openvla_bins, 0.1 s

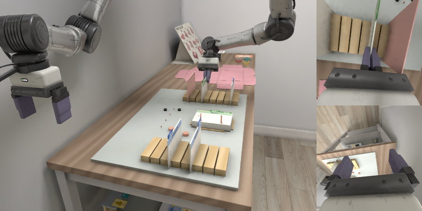R -256 17 544, 6 91 40, -94 -9 34, 94. L 233 -125 1161, -15 97 -16, -94 -9 34, 3. Base. Camera 1224, -6 -91 -40

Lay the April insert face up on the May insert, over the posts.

128 128 128 128 128 128 255 128 121 125 128 128 128 0 128 128 128
